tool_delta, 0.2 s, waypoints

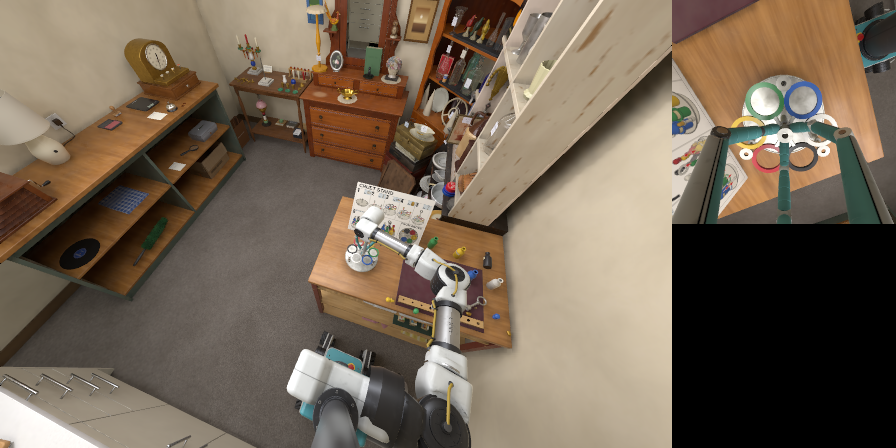R 140 1059 530, -4 100 -1, -95 -4 -31, 17, tips 0 -13 198, 14 8 199, -13 8 199. Base. Camera 1971, 0 84 55, 100 0 0

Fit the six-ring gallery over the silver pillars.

R500500511500500500507t500523491i468481483m534481482 B500500500
